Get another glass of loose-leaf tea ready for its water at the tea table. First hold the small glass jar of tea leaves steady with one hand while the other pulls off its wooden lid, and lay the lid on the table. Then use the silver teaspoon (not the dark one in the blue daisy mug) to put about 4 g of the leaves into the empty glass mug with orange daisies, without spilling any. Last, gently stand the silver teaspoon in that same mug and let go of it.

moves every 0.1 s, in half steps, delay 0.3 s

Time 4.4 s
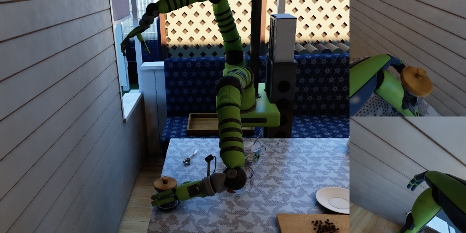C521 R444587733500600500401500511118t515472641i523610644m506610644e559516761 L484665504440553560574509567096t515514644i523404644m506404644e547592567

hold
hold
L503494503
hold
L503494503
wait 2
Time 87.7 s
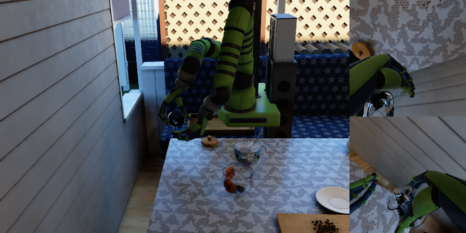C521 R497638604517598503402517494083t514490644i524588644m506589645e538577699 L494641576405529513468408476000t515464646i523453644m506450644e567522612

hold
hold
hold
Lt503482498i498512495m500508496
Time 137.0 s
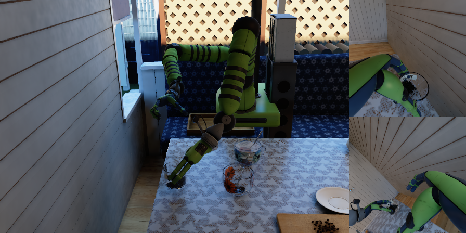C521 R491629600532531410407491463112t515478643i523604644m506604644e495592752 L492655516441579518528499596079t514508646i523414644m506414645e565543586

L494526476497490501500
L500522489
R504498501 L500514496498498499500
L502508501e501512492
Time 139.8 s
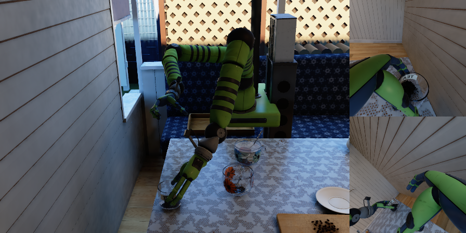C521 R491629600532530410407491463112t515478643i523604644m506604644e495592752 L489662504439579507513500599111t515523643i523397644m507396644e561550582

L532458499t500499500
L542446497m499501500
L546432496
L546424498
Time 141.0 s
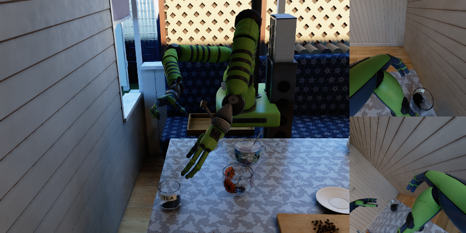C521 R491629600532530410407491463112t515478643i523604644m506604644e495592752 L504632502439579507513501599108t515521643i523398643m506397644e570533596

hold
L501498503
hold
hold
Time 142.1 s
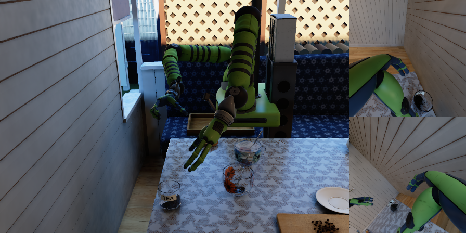C521 R491629600532530410407491463112t515478643i523604644m506604644e495592752 L505629502439579507513500599108t515521643i523398643m506397644e570532597

done
